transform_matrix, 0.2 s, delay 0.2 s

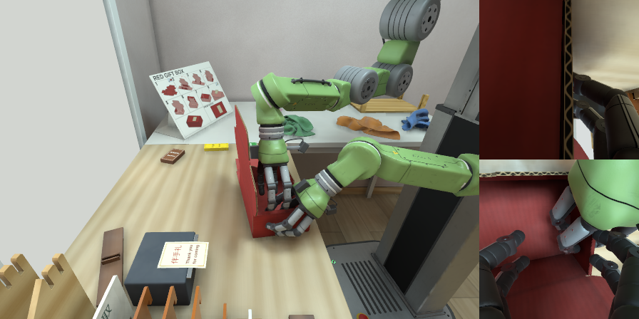R 526 87 863, -1 31 -95, -2 95 31, 79, tips 18 -48 146, 18 47 147, -18 48 146, -18 -48 146. L 533 139 817, 72 2 -69, -2 100 1, 7, tips 18 11 145, 18 -12 144, -18 -11 145, -18 10 145. Base. Camera 662 552 1258, -9 -85 -51, -99 12 -1
right matrix: -1.000 -0.017 -0.009 0.526 -0.019 0.951 0.309 0.087 0.004 0.310 -0.951 0.863; gripper: 0.079; thumb: 0.018 -0.048 0.146; index: 0.018 0.047 0.147; middle: -0.018 0.048 0.146; ring: -0.018 -0.048 0.146
left matrix: -0.693 -0.022 0.721 0.533 -0.010 1.000 0.021 0.139 -0.721 0.007 -0.693 0.817; gripper: 0.007; thumb: 0.018 0.011 0.145; index: 0.018 -0.012 0.144; middle: -0.018 -0.011 0.145; ring: -0.018 0.010 0.145
base: 0.000 0.000 0.000

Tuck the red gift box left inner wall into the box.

right matrix: -1.000 -0.017 -0.009 0.526 -0.019 0.951 0.309 0.087 0.004 0.309 -0.951 0.863; gripper: 0.080; index: 0.018 0.048 0.147; ring: -0.018 -0.048 0.147
left matrix: -0.694 -0.031 0.720 0.533 -0.017 1.000 0.027 0.137 -0.720 0.006 -0.694 0.816; gripper: 0.009; thumb: 0.018 0.012 0.145; index: 0.018 -0.013 0.144; middle: -0.018 -0.012 0.145; ring: -0.018 0.012 0.145
